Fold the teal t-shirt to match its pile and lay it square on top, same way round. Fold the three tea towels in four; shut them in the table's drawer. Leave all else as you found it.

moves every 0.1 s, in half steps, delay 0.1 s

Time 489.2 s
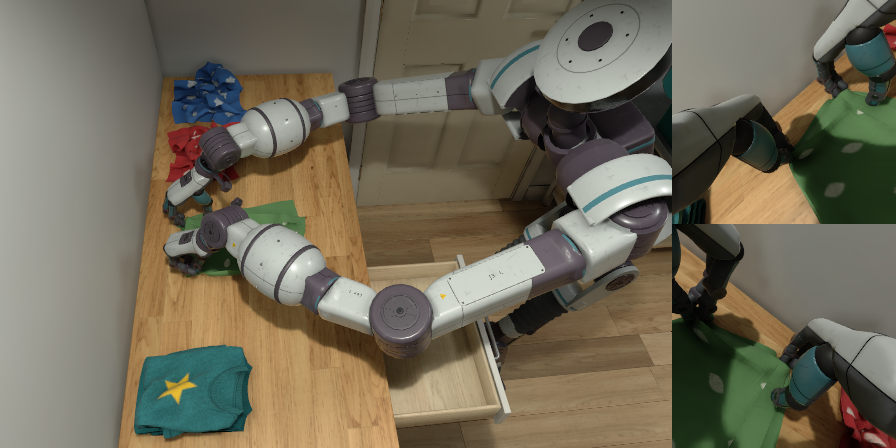C552 R411798486505600501403506477048t521524654i530592655m505592655e525751561 L419795444500600500599500488000t521452653i530437655m507447650e538727372

R494504498500500503500
R493504497i499502500
R493504497
R491504498500500500500
R493504499499500502500m501500500
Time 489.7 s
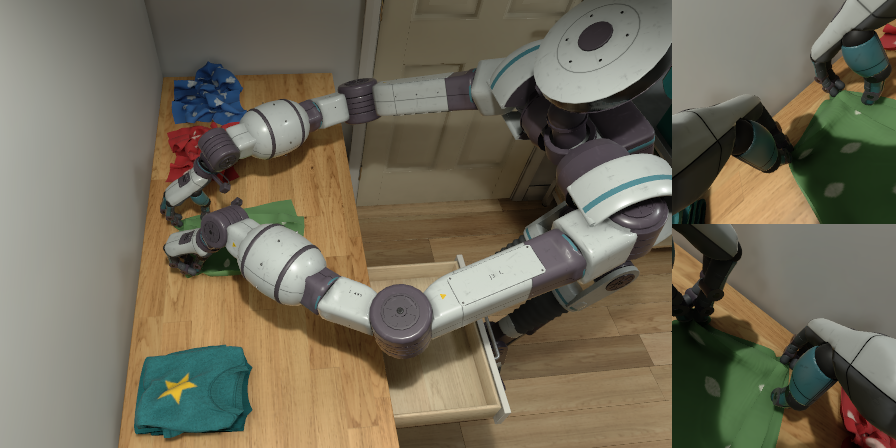C552 R409798486504600501403504477048t521524654i529592654m505592655e525751560 L419795444500600500599500488000t521452653i530437655m507447650e538727372

R493504499
R494502498i501502501
R494504498502500501500m500501500
hold
hold
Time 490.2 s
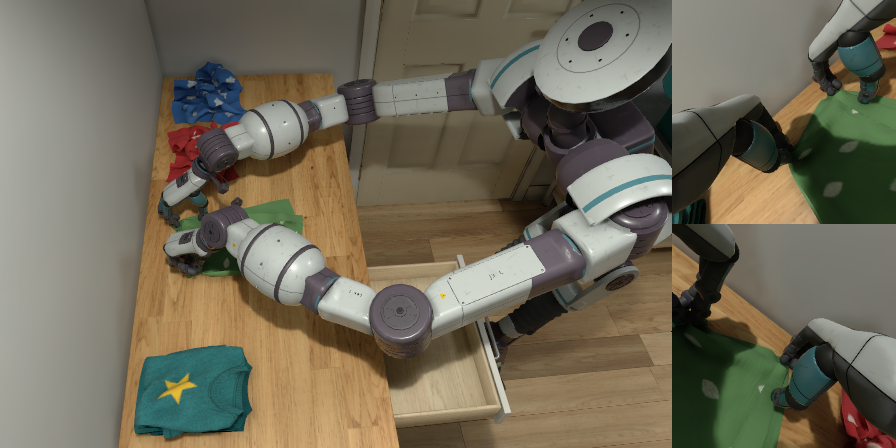C552 R407798485502600501403502477048t521524654i530592655m506592655e525751559 L419795444500600500599500488000t521452653i530437655m507447650e538727372

hold
Ri500501500
R500504500499500502500t500500499
R500506500497500503500
R502506501497500503500
hold
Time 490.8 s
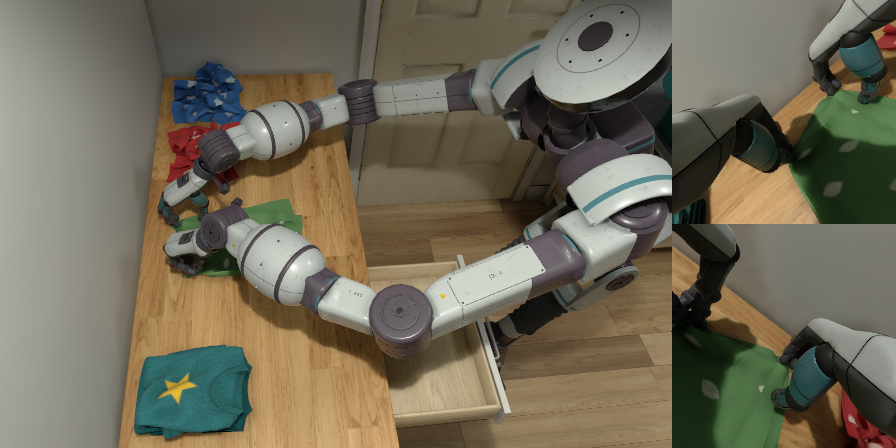C552 R407798485500600500403500477049t521523653i530592655m506593654e525752560 L419795444500600500599500488000t521452653i530437655m507447650e538727372

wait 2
Rt500500501
hold
Ri500500499
hold
Rt500501500i500499500m500499500
Rt500504500i500496501m500496500
Rt500505500m500495500
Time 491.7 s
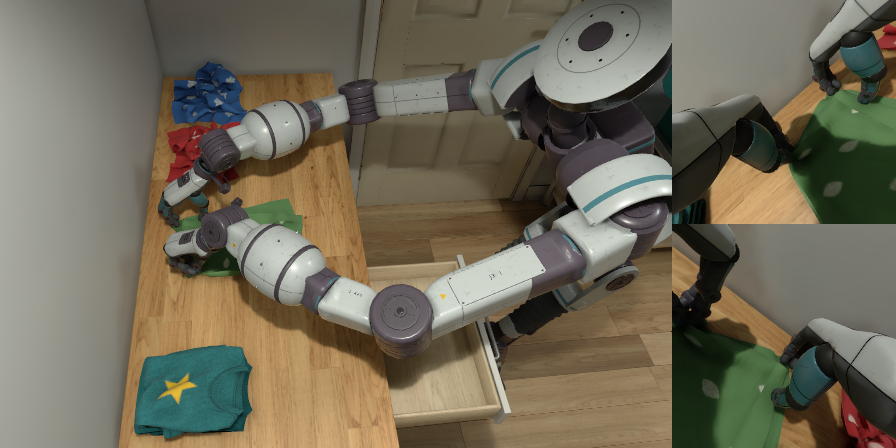C552 R408798485501600500403500477048t521524653i530593654m506592654e526752560 L419795444500600500599500488000t521452653i530437655m507447650e538727372

Ri500495500m500495500
R497506500t500505500i500493500m500495500
Rt500505500i500493500m500495500
Rt500505500i500494500m500495500
Rt500506500i500493500m500495500
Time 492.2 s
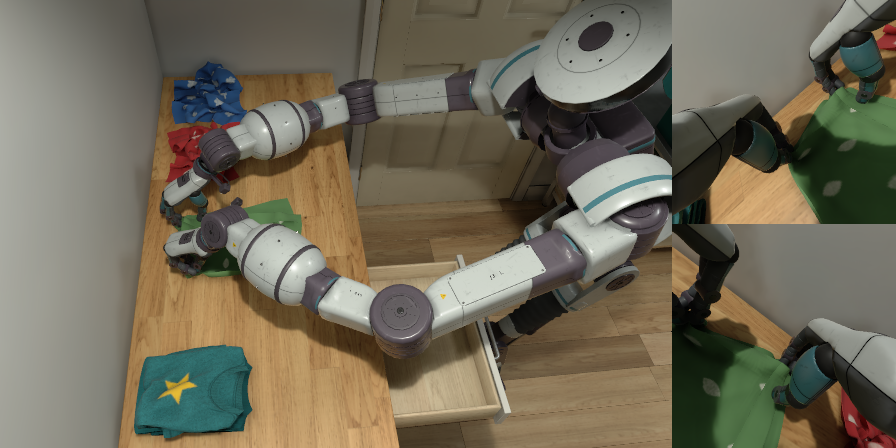C552 R407798485501600500403500477036t521528654i530583655m506584655e525752560 L419795444500600500599500488000t521452653i530437655m507447650e538727372

Rt500506500i500493500m500495500
Rt500507500i500493500m499495500
R500506500t500507499i500493499m499495500
Rt500508499i500493499m500495500
Rt501508500i500494500m500495500
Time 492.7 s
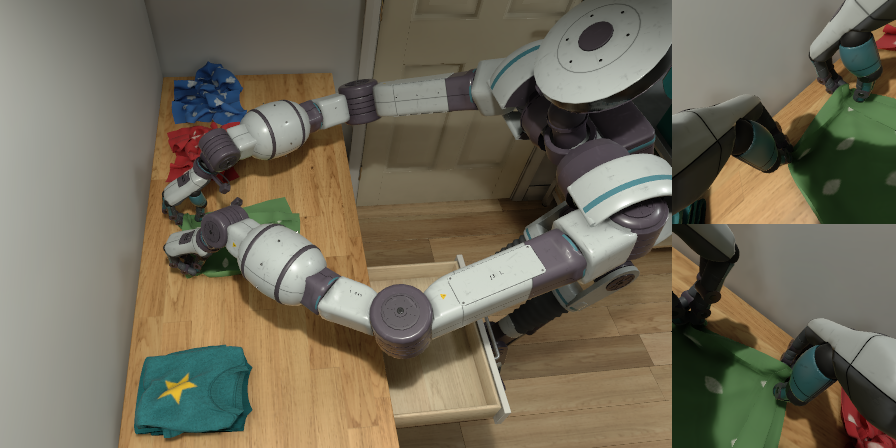C552 R408798485501600500403500477021t521534654i530573655m505576655e525752560 L419795444500600500599500488000t521452653i530437655m507447650e538727372

Rt501506500i500495500m500495500
Rt501502500i500495500m500495500
R498506499i500494500m500495500
Ri500494500m500494500
Ri500493499m500494500
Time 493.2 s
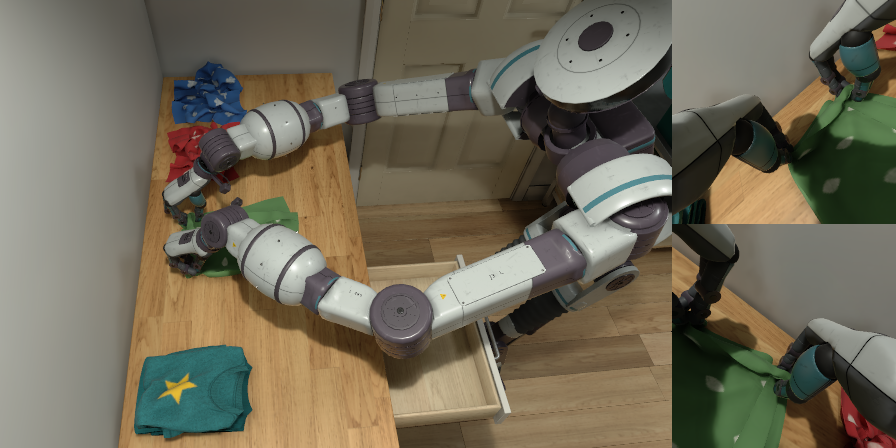C552 R408798485500600500403500477012t521536654i530567655m506570655e526752560 L419795444500600500599500488000t521452653i530437655m507447650e538727372

Rm500494499
R500506500t500506499
Rt502520495i499488495m501495497
Rt503533489i498480491m501492495
Rt505538485i498476488m501490494
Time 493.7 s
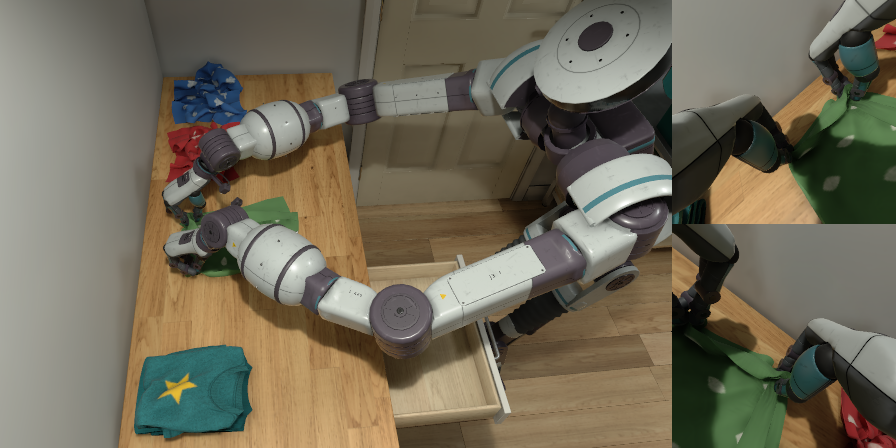C552 R407798485500600500403500477001t521540653i530562654m506562654e525752560 L419795444500600500599500488000t521452653i530437655m507447650e538727372

hold
Ri496477489
R500506500m501490495
hold
Rt505536485
Rm500489495
